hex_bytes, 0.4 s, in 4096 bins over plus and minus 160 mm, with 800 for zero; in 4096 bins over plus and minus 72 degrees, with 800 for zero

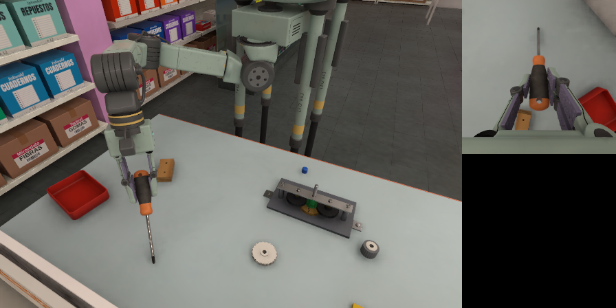R -193 428 411, 7 96 -26, -97 0 -26, 30. Base. Camera 520, 0 63 78, 100 0 0

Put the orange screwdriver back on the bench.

6858059F57FB6F5800FF9800800800
